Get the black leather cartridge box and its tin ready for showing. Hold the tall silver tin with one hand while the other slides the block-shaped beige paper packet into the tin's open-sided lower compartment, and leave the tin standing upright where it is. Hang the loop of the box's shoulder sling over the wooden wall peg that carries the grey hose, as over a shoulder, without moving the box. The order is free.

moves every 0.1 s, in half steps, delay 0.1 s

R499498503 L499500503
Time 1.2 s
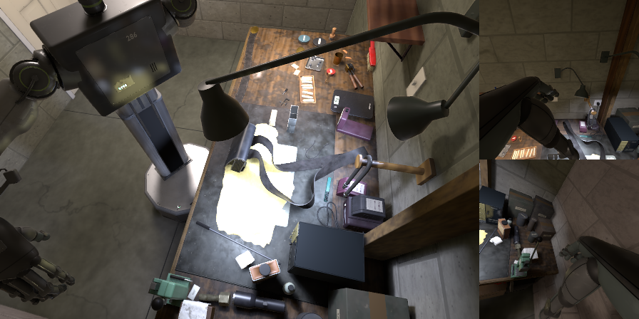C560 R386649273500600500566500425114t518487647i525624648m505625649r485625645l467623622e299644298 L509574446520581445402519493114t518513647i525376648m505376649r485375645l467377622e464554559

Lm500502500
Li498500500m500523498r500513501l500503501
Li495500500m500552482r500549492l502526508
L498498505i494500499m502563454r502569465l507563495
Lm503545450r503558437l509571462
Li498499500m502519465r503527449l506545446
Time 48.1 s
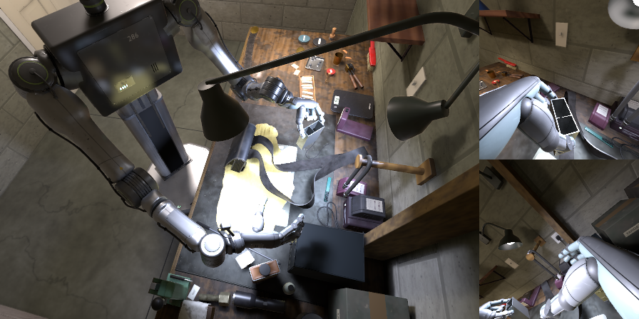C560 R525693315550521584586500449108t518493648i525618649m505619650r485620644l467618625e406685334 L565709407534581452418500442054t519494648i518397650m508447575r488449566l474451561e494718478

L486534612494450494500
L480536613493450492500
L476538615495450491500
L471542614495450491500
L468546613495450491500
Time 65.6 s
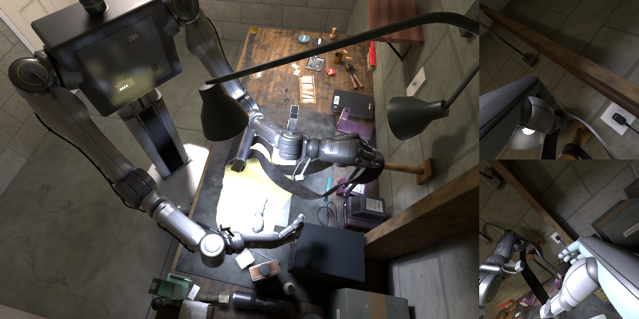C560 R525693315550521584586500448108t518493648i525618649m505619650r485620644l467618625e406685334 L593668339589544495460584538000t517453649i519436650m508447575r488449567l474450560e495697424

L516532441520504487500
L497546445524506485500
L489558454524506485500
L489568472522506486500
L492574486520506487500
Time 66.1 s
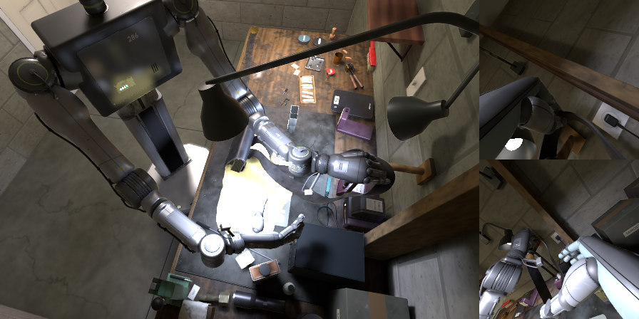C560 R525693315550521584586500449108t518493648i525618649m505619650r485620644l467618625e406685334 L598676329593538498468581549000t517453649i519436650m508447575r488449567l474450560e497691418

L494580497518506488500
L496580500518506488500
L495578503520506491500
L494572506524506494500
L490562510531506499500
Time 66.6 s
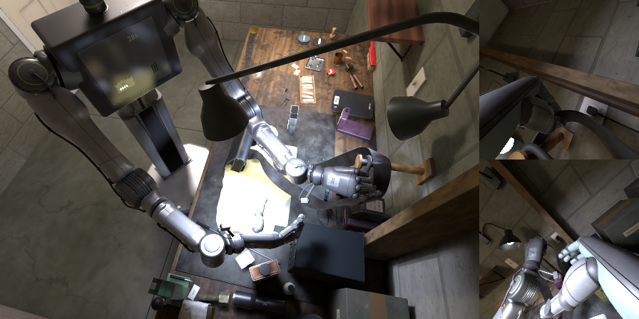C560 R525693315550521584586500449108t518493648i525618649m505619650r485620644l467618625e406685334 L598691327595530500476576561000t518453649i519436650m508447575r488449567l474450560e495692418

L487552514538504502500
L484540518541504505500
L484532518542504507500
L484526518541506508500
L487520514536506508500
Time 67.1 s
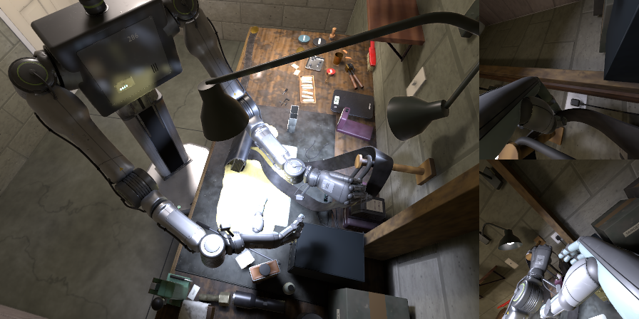C560 R525693315550521584586500449108t518493648i525618649m505619650r485620644l467618625e406685334 L596702330595531505477558578000t518453649i519436650m508447575r488449567l474450560e493697422

L488516511528504505500
L491512509521502505500
L492504507513502502500
hold
L496498502503500501500
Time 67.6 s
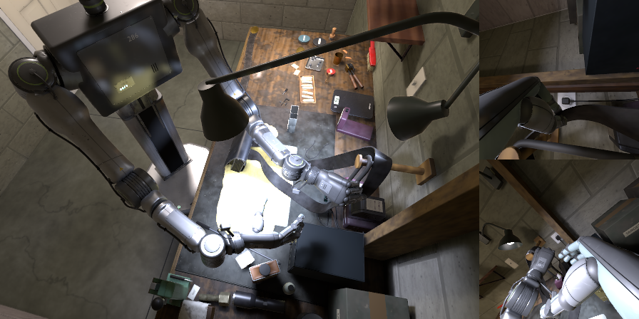C560 R525693315550521584586500449108t518493648i525618649m505619650r485620644l467618625e406685334 L594706332594533508478541588000t518453649i519436650m508447575r488449567l474450560e493699424

hold
hold
L496496502
hold
hold
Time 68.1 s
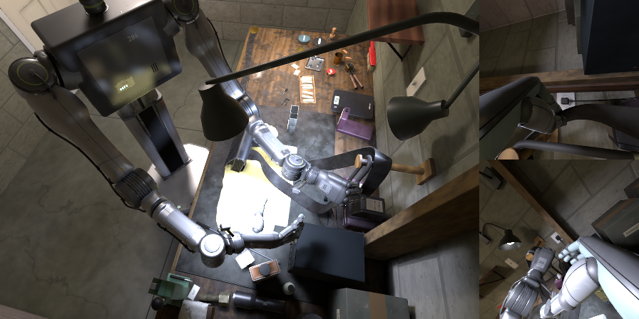C560 R525693315550521584586500449108t518493648i525618649m505619650r485620644l467618625e406685334 L594707332594533509477540589000t518453649i519436650m508447575r488449567l474450560e493699424

hold
hold
hold
hold
hold
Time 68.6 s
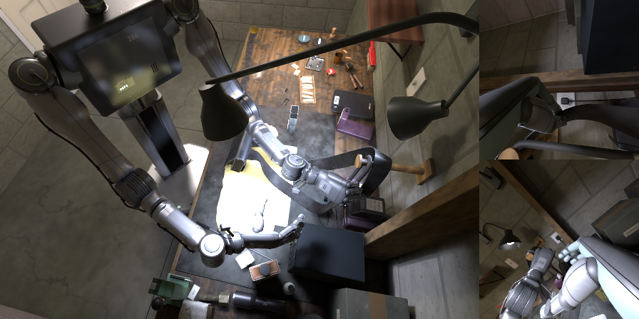C560 R525693315550521584586500449108t518493648i525618649m505619650r485620644l467618625e406685334 L594707332594533509477540589000t518453649i519436650m508447575r488449567l474450560e493699424

hold
hold
hold
hold
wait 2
Lt502479491i504522491m500500502r500501502l501501502
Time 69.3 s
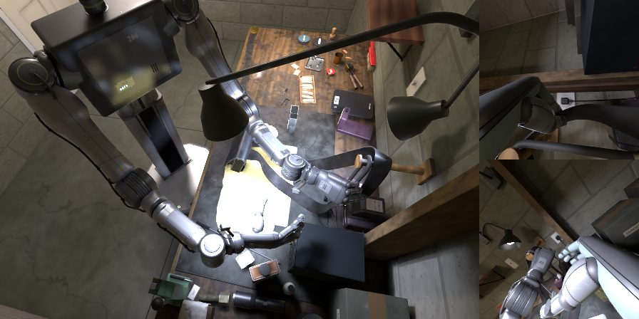C560 R525693315550521584586500449108t518493648i525618649m505619650r485620644l467618625e406685334 L594707332594533509477540589000t518453649i519436650m508447575r488449567l474450560e493699424

Lt500498497i500500499m500501507r500504504l501501503
Lt500513499i499488499m500501512r500502507l500501506
Lt499516500i498483499m500501510r500501505l500502505
Lt499515500i498484499m500500506r500500504l500501503
Lt500506500i499493500r500500502l500500502
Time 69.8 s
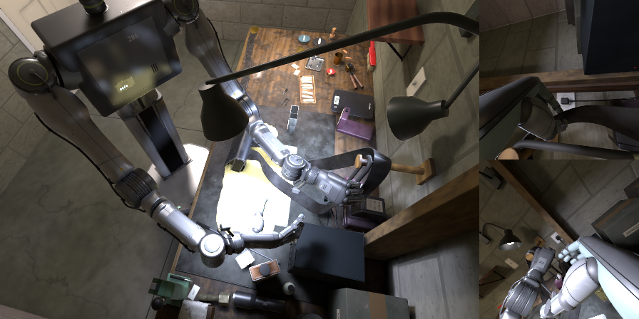C560 R525693315550521584586500449108t518493648i525618649m505619650r485620644l467618625e406685334 L594707332594533509477540589007t518463648i519427649m508448586r488452573l474452566e493699424

Lt500501500i500499500r500500502l500500502
Lr500500503
Ll501500502
Lr500500502
Ll501500502
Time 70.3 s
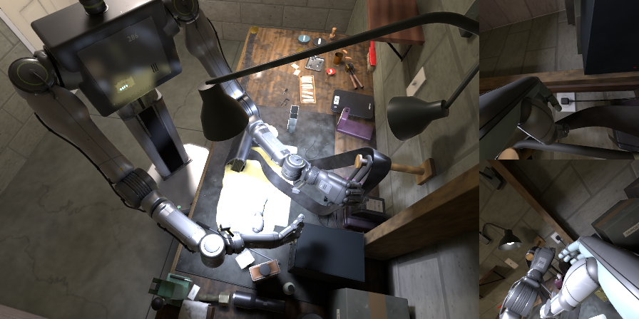C560 R525693315550521584586500449108t518493648i525618649m505619650r485620644l467618625e406685334 L594707332594533509477540589017t518469648i518420649m508448588r488452577l474453569e493699424

L496496505r500500501l500501501
L484502509l500501501
L470508512
L457514517
L449516519t500502500i500498500
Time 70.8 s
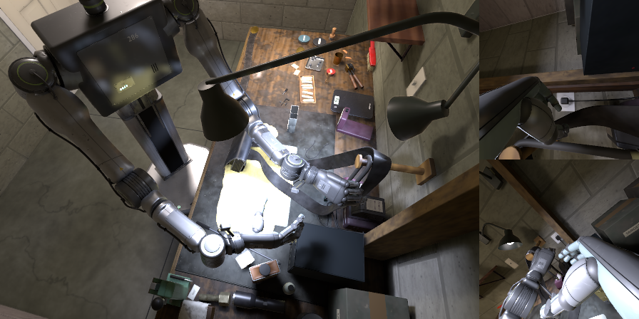C560 R525693315550521584586500449108t518493648i525618649m505619650r485620644l467618625e406685334 L593707332594534509477540589017t518469648i518420649m508448588r488452579l474454571e491700425

L444516519t500506500i500495500
L439514517t500509500i500491500
L430506513t500510500i499490500
L422496508t500509500i499491500
L416484500i500494500
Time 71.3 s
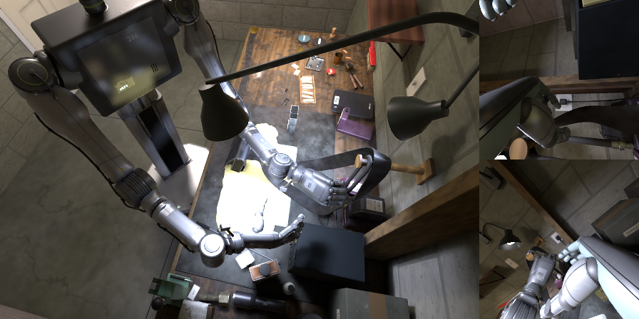C560 R525693315550521584586500449108t518493648i525618649m505619650r485620644l467618625e406685334 L582711335594534508478540589030t517477648i518411649m508448588r488452579l474454571e482708428

L414474497
L423474496
L438476495
L460484497
L479490500
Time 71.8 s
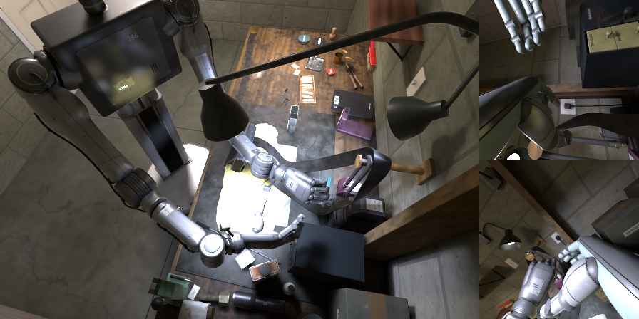C560 R524693315550521584586500449108t518493648i525618649m505619650r485620644l467618625e406685334 L566707334594534508478540589038t517483648i518405649m508448588r488452579l474454571e469713428

hold
hold
hold
hold
hold
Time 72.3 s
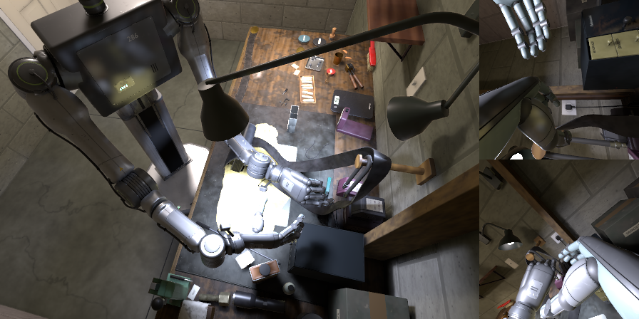C560 R525693315550521584586500449108t518493648i525618649m505619650r485620644l467618625e406685334 L564706334594533509477540589038t517483648i518405649m508448588r488452579l474454571e467713427

hold
hold
hold
hold
hold
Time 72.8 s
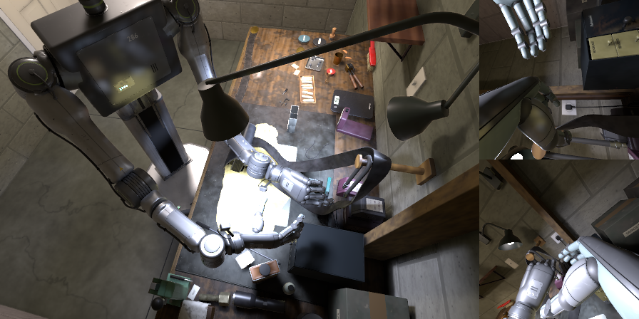C560 R525693315550521584586500449108t518493648i525618649m505619650r485620644l467618625e406685334 L564706334594533509477540589038t517483648i518405649m508448588r488452579l474454571e467713427

done
